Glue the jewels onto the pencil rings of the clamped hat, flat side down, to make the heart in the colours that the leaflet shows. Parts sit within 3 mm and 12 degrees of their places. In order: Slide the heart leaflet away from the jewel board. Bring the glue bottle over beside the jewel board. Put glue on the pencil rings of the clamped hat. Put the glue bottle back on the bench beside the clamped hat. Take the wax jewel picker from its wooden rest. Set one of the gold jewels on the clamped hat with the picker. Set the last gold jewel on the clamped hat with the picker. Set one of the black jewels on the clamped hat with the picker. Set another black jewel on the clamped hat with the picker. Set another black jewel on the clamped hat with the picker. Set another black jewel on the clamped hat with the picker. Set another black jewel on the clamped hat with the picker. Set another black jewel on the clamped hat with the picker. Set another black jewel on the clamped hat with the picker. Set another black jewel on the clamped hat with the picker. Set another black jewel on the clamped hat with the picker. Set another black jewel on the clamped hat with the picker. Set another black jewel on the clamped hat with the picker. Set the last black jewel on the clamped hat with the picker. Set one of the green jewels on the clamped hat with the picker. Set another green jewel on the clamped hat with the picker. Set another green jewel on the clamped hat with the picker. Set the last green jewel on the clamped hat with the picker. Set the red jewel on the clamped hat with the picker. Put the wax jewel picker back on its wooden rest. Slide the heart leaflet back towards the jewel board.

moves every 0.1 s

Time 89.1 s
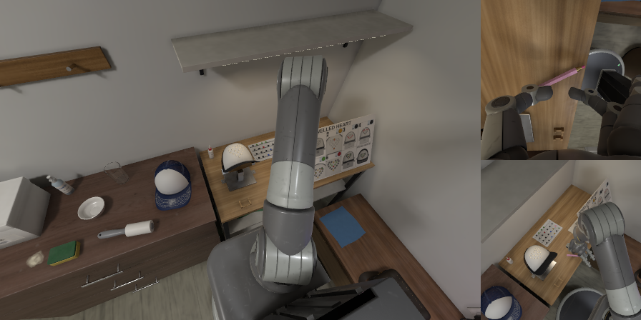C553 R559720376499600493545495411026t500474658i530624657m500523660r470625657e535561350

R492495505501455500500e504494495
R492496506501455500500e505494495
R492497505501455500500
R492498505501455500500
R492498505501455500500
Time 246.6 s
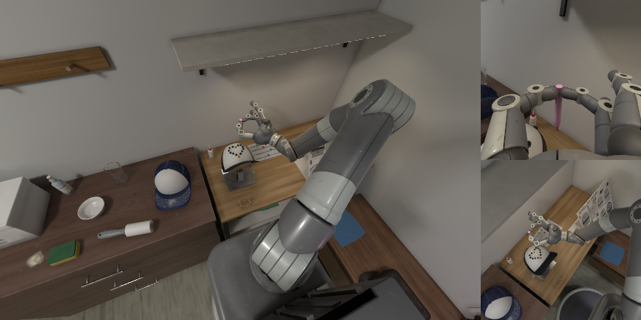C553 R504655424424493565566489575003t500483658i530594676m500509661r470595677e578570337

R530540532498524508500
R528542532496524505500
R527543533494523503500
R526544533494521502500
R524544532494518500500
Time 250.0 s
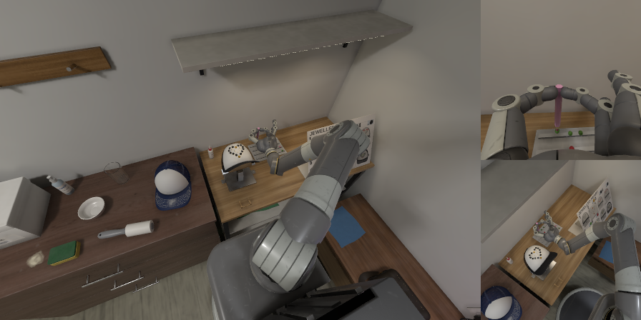C553 R528697453472501596596500528003t500483658i530594676m500509661r470595677e582611351

hold
R498489496
R494476490500499500500
R490462479502494501500
R487453468504489502500e509461483
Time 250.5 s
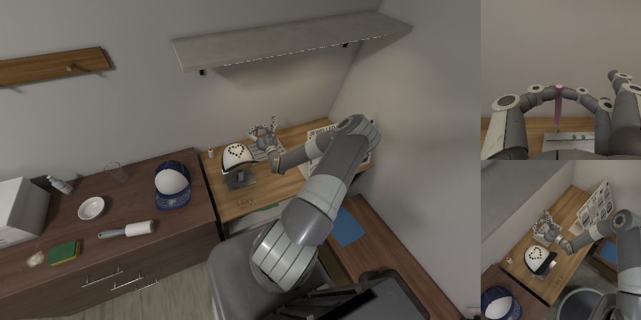C553 R525684446467499594594501533003t500483658i530594676m500509661r470595677e585603348

R487451462506483503500e510460479
R488452459508478504500e511466477
R490456459509475505500
R491460458509472505500
R491464458509470504500
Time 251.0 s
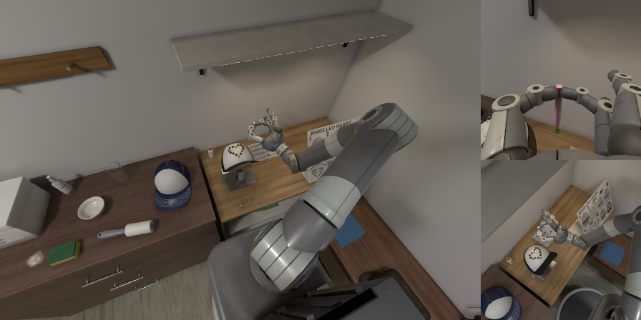C553 R517659423432483571572500569003t500483658i530594676m500509661r470595677e590585336

R490468457508470504500
R488472453508472503500
R485477451508474503500
R486485459506480502500
R489495471504487502500
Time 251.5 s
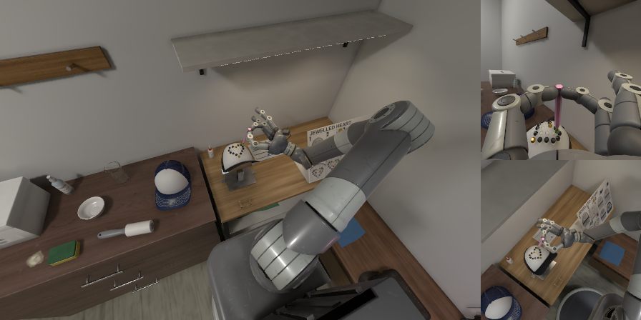C553 R510647399410473534537492593003t500483658i530594676m500509661r470595677e592579331

R491501481502493501500
R494504490
R497503495
hold
R500500500500499500500
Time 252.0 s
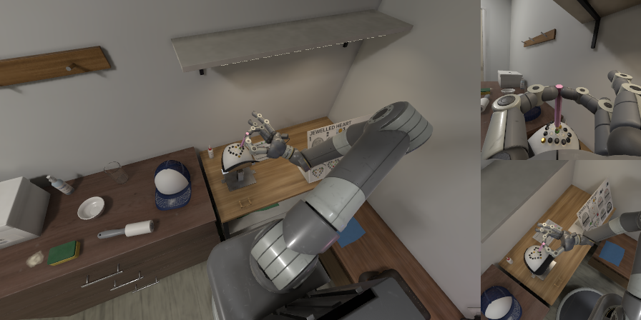C553 R508648395409472530534492594003t500483658i530594676m500509661r470595677e592580332

hold
hold
hold
hold
R498505501
R497509502500500501500e498508508
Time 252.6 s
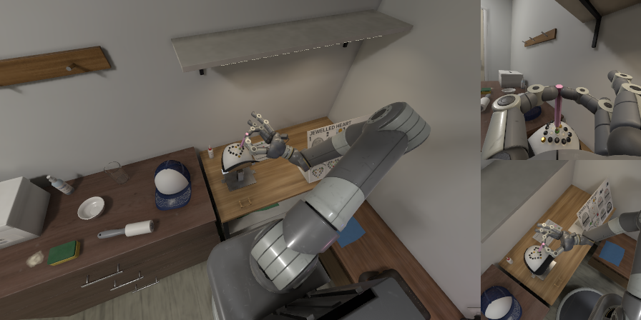C553 R507649395409472530533492594003t500483658i530594676m500509661r470595677e592581332

R498508502
R499505502
hold
R500501500
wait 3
R499501500
hold
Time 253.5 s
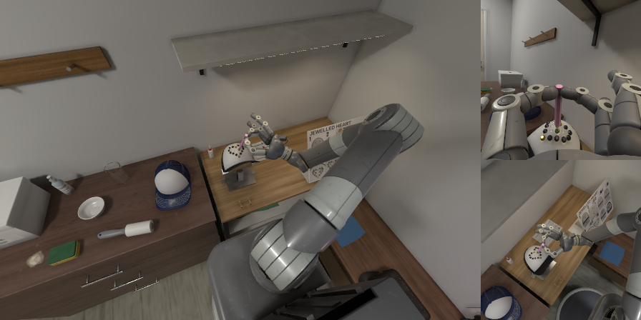C553 R507651396409472530533492594003t500483658i530594676m500509661r470595677e591584335

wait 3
R500500500
R501498500
R501496499
R501494499
R501495499
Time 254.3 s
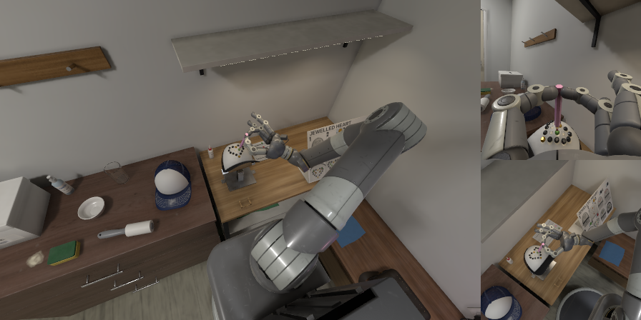C553 R507650396409472530533492594003t500483658i530594676m500509661r470595677e591582334

hold
R500499500
hold
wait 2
R501497499
R502494499
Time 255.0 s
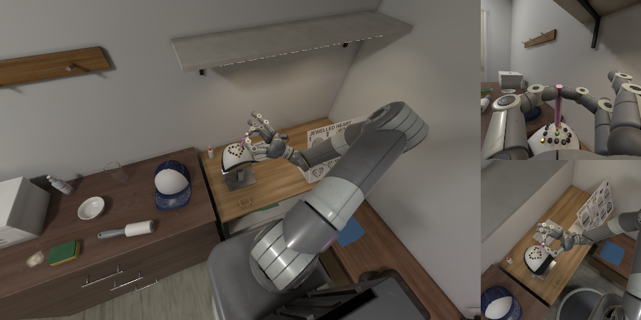C553 R508648395409472530533492594003t500483658i530594676m500509661r470595677e591581333

R505491503
R510491509501502501500
R520496519501506504500
R530504527500509507500
R537514531499514508500
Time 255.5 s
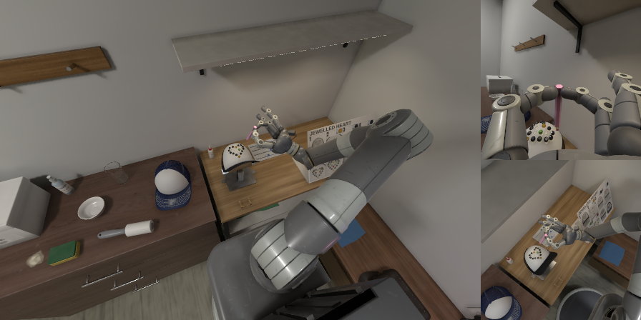C553 R519647405414466538543494590003t500483658i530594676m500509661r470595677e595585331

R539524530498518508500
R539530528495522506500
R536532526492525504500
R533533523490525501500
R529533521489525498500
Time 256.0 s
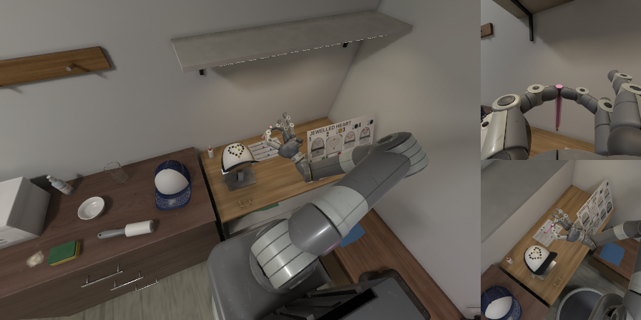C553 R539664420441467573576507565003t500483658i530594676m500509661r470595677e603600327

R527532522488525496500
R526533522487525494500e496497505
R527534523487523492500
R529535523488522492500
R530536523489520492500
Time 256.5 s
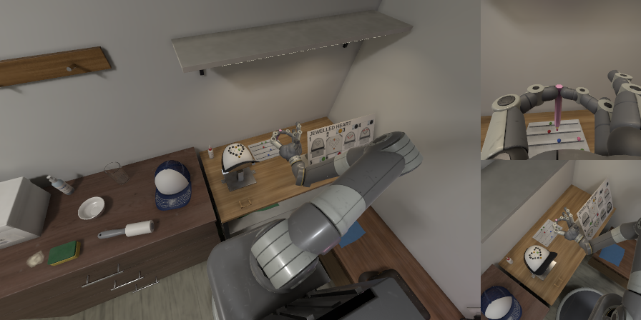C553 R556683433475490596596506526003t500483658i530594676m500509661r470595677e602602330

R529534521490517492500
R524529516493512494500
R518522511495507496500
R513517506
R506512503
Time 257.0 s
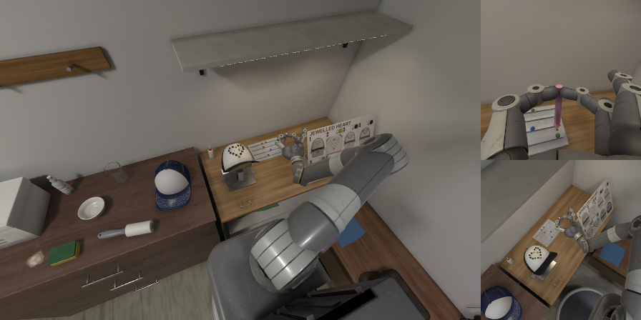C553 R567696440489501599599500511003t500483658i530594676m500509661r470595677e600608334

R502506501
hold
hold
Rt500508495m500486491
R500500500500501500500
hold
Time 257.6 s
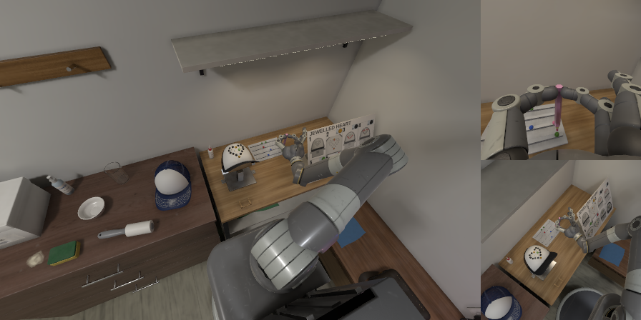C553 R567697441490501600600500510003t500483658i530594676m500509661r470595677e600609334

hold
hold
hold
R500504500e497503504
R500509500
R499509500
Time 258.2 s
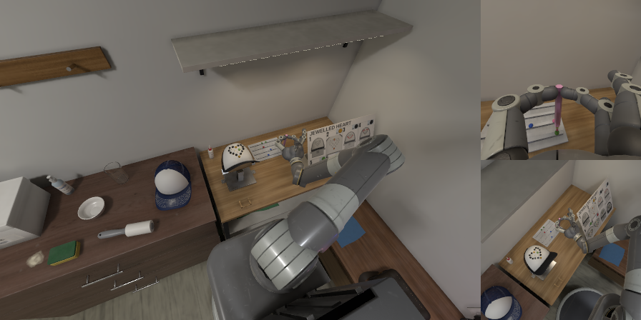C553 R567699441490501600600500510003t500483658i530594676m500509661r470595677e600610335

R500507500
hold
hold
R500499499
R500495499
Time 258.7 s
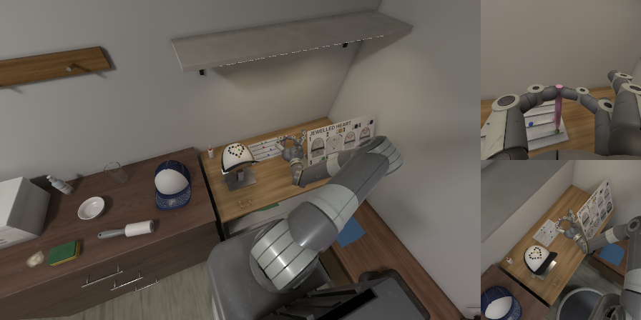C553 R567700440490501600600500510003t500483658i530594676m500509661r470595677e599611335

R500492500
R500492500
R500494500
R500496500
hold
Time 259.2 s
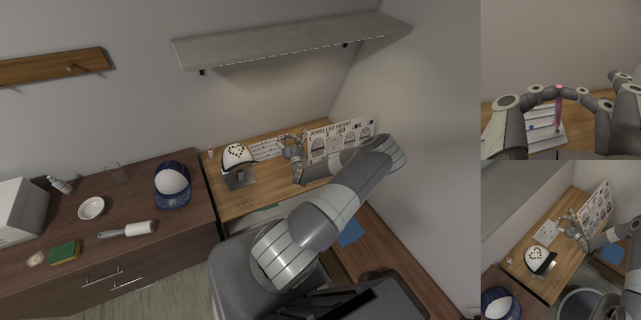C553 R567697440490501600600500510003t500483658i530594676m500509661r470595677e600608335

hold
hold
R495491498
R488481495500499500500
R476470489500496500500
R466463483501493500500
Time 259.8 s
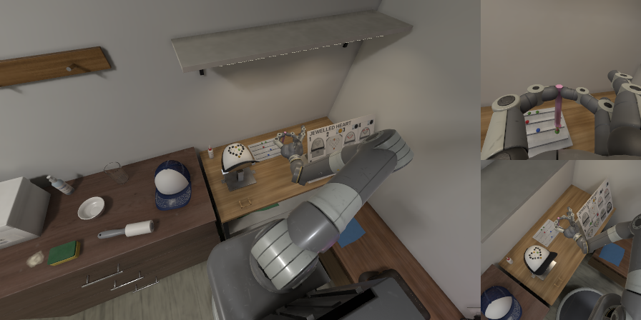C553 R562689438488501599599500512003t500483658i530594676m500509661r470595677e599602333

R461458480501489500500
R460458479502486499500e490458493
R460459477503483498500e487460493
R459460476504480497500e487462491
R460462474505477497500e487466491
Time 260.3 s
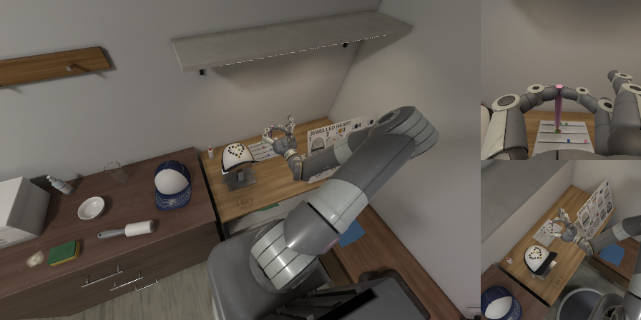C553 R539667426462498592592496538003t500483658i530594676m500509661r470595677e594579329

R459465471506475496500e486469492
R458469469507473495500e484473495
R457472468507472494500
R456476466507473494500
R455480464507474494500
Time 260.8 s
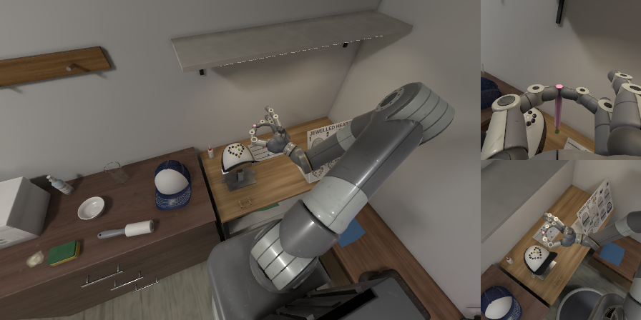C553 R515650408424495564564482575003t500483658i530594676m500509661r470595677e585564326

R455485464506476494500
R456491465505479495500
R465498471504483496500
R475503480502488497500
R485506488501493499500
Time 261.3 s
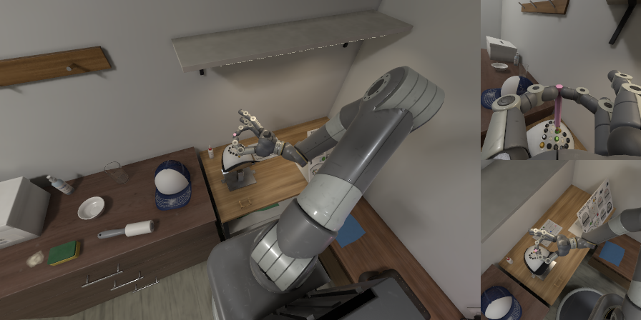C553 R494646391406498535534471589003t500483658i530594676m500509661r470595677e576558328

R491506494
R496504498
R499501499500499499500
hold
R500500500
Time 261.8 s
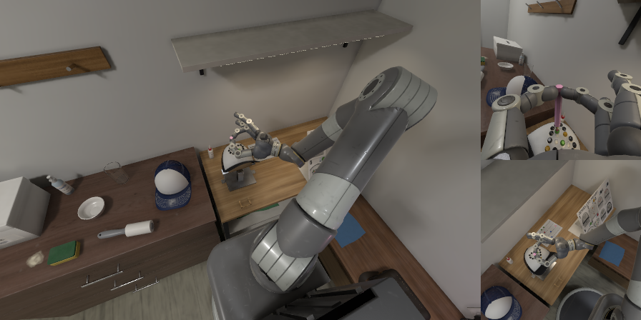C553 R492648389405498532531470590003t500483658i530594676m500509661r470595677e576559330

hold
hold
hold
R501504501
R502509503
R501508503
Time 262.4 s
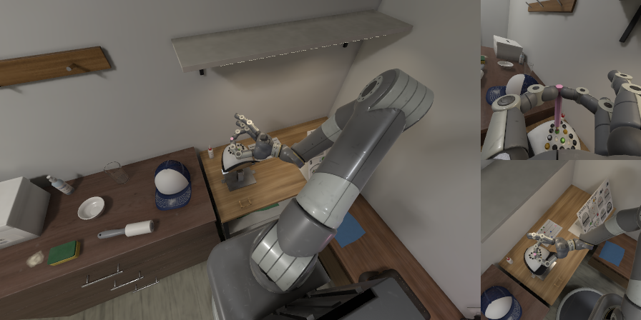C553 R492650390405498532531470590003t500483658i530594676m500509661r470595677e577561331

R500504502
R500502500
hold
hold
R500501501
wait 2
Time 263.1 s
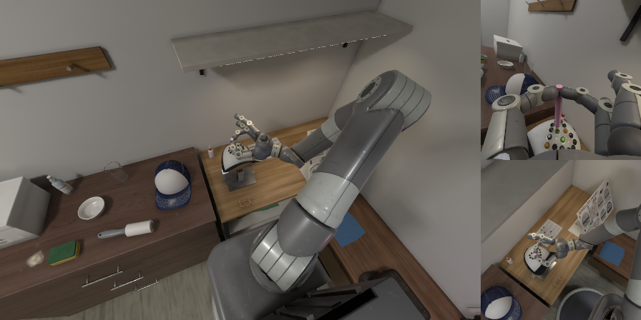C553 R492651390405498532531470590003t500483658i530594676m500510661r470595677e577562332

R500499500
R500498499
R499496498
R499494498
R500495499
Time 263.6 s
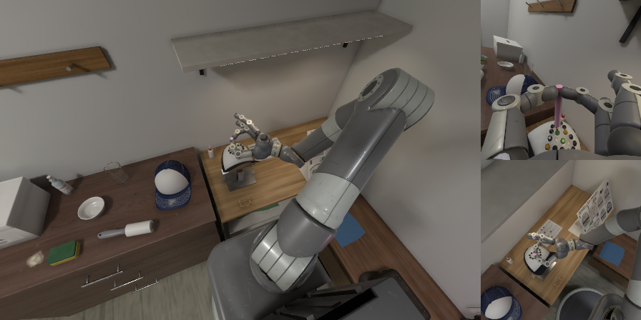C553 R492649389405499532531470590003t500483658i530594676m500510661r470595677e576561331

R500497500
hold
hold
hold
R500497499
R500494499
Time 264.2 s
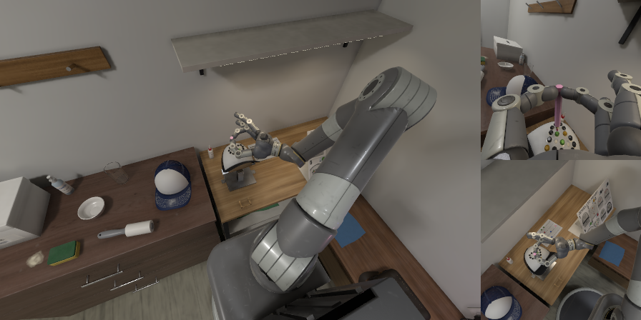C553 R492648389405498532531470590003t500483658i530594676m500510661r470595677e576560330

R503491504
R508491513500501501500
R516496529500505501500
R522504543499510501500
R526515550498515502500
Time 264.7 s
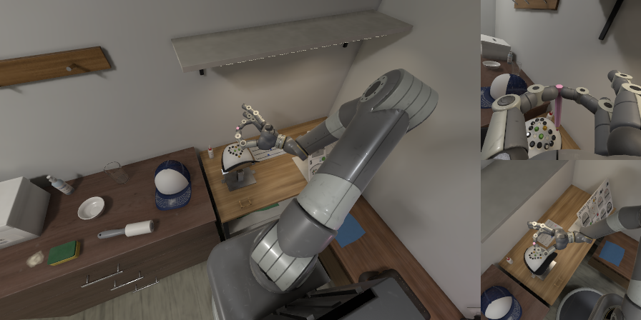C553 R498646401408498539538471588003t500483658i530594676m500509661r470595677e577561330

R527524550497520504500
R527531547495524505500
R527536545494527506500
R527539543493528506500e512537515
R527540541493528506500e509538515
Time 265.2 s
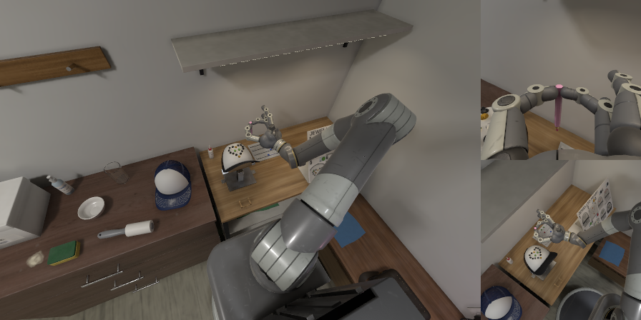C553 R516665430437495577577486562003t500483658i530594676m500509661r470595677e585579338

R528541540493526506500e508541515
R529543538493524506500e506543515
R529543537494520505500
R528543535495517504500
R523537529496512503500
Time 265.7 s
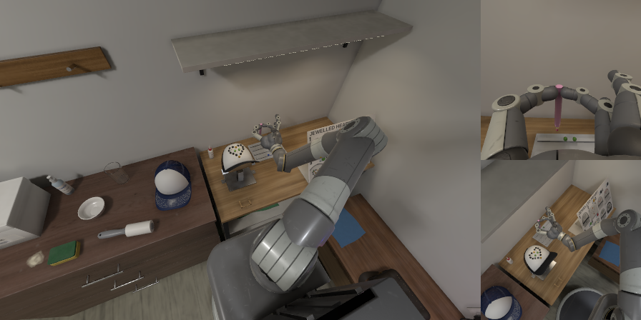C553 R532688451469499595595499531003t500483658i530594676m500509661r470595677e588603345

R517530521498507501500
R511523512499504500500
R505517506
R501508502
R500502500499500500500
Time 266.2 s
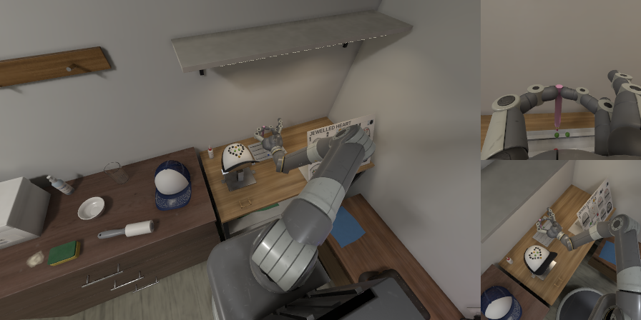C553 R536697456473500596596500527003t500483658i530594676m500509661r470595677e587613348

hold
R500500500
hold
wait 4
R500504499
R500508499
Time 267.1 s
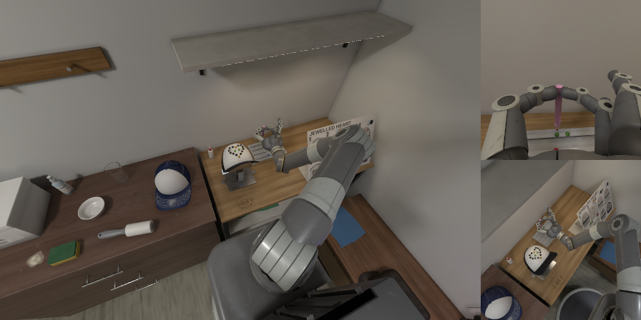C553 R536697456473501596596500527003t500483658i530594676m500509661r470595677e587613348

R500509500
R500508500
hold
hold
R500498500
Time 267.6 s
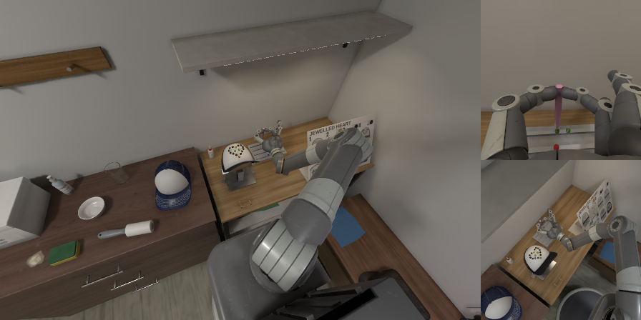C553 R536700456473500596596500527003t500483658i530594676m500510661r470595677e587616349

R500495500
R500492500
R500492500
R500494500
R500496500
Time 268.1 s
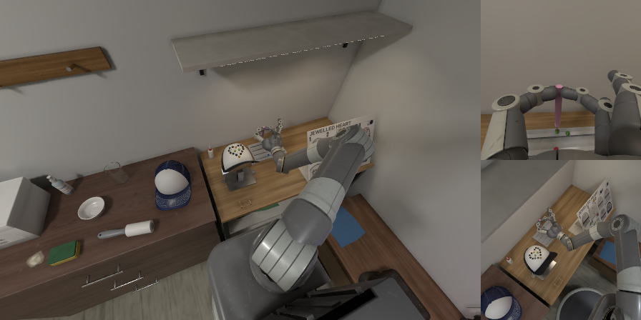C553 R536697456473501596596500527003t500483658i530594676m500510661r470595677e587613348

hold
hold
hold
R497492496e499492500
R493482491501499500500e501484497
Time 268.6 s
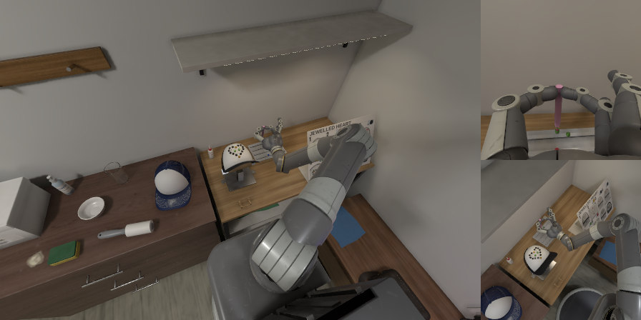C553 R535694455473500596596500527003t500483658i530594676m500510661r470595677e587611348

R488470480503496502500e506477491
R485461470505492505500e513476484
R487454464506486508500e517475478
R489452463507481510500e517475476
R490455463507476510500
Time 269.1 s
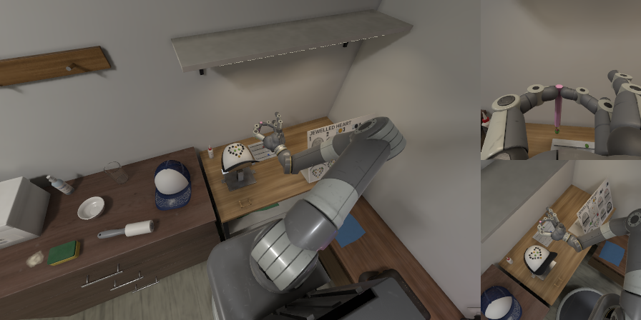C553 R528671438452487587587508549003t500483658i530594676m500509661r470595677e593597339

R489458464507472509500
R488462464505471508500
R485465463504471507500
R481469461503472506500
R479474461502475504500
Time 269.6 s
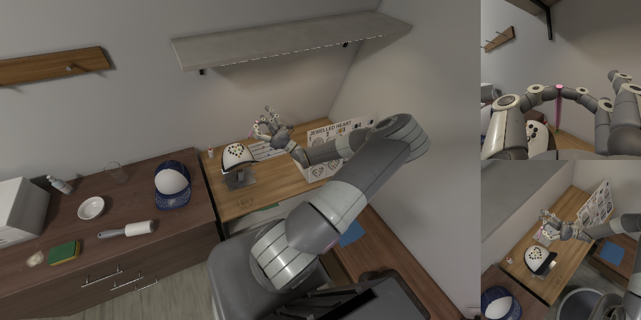C553 R518651416419474552551513585003t500483658i530594676m500509661r470595677e597588331

R481483467501481503500
R484491475501486502500
R488498484501491501500
R492502491501494501500
R496502495
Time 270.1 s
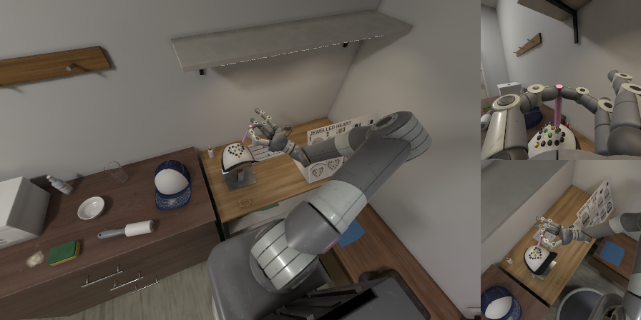C553 R512648405411471536533514593003t500483658i530594676m500509661r470595677e596586331

hold
R500500500
hold
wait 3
R499504500499500500500
R498509500
